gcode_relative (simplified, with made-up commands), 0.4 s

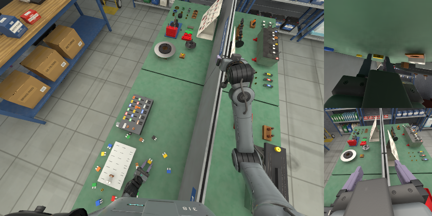R 684 -314 512, 85 -19 -49, -16 -98 9, 94. L 133 100 19, 72 -38 -59, 47 88 0, 37. Base. Camera 216 3 973, 36 2 -93, 6 -100 0

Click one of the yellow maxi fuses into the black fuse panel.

T2 G91 G1 X-0.3 Y0.0 Z-1.6 A-0.2 B-0.1 C0.0 S0.0
